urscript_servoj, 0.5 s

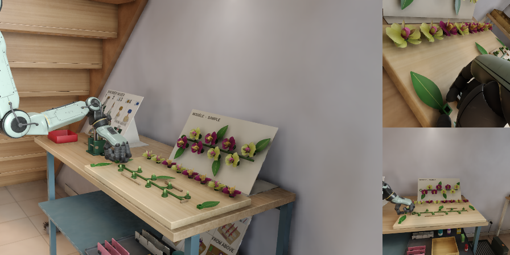R joints -38 7 94 -36 -93 76, 524 196 23, 0 0 -100, 73 -68 0, 13, tips 22 34 129, 24 79 130, 8 53 89, -14 48 79. Torso joints 728. Camera 424 -1309 481, 26 95 -19, 96 -26 5
servoj([-0.6590, 0.1306, 1.6339, -0.6342, -1.6311, 1.3276])
rq_move(226)
set_thumb([0.022, 0.034, 0.129])
set_index([0.024, 0.079, 0.130])
set_middle([0.008, 0.053, 0.089])
set_ring([-0.014, 0.048, 0.079])
set_torso([0.728])

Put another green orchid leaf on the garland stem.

servoj([-0.6581, 0.1269, 1.6322, -0.6337, -1.6240, 1.3311])
rq_move(241)
set_thumb([0.022, 0.039, 0.129])
set_index([0.024, 0.075, 0.130])
set_ring([-0.014, 0.049, 0.079])
